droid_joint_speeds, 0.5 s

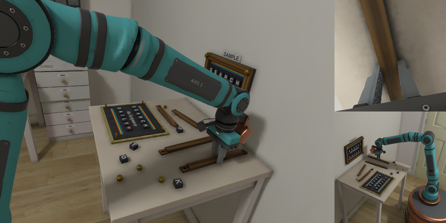R joints -19 13 102 0 65 4, 721 222 795, 0 0 -100, -25 97 0, 24. Camera 390 -291 1246, 22 87 -45, 97 -20 9

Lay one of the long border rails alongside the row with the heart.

[-0.07, -0.09, -0.03, 0.00, 0.12, -0.14, 1.00]
